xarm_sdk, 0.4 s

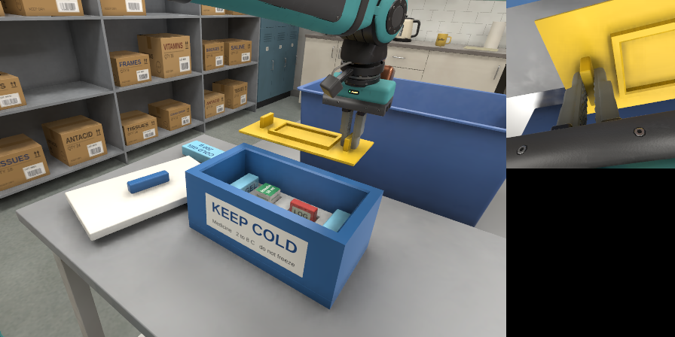R 686 -129 170, 14 1 -99, -8 100 0, 9. Camera 134 -327 399, 69 54 -48, 64 -77 4
arm.set_servo_cartesian([685.5, -129.3, 169.7, -179.9, 8.0, -175.4])
arm.set_gripper_position(73)

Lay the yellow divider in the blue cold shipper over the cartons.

arm.set_servo_cartesian([576.3, -163.7, 177.1, -180.4, 8.1, -177.1])
arm.set_gripper_position(0)
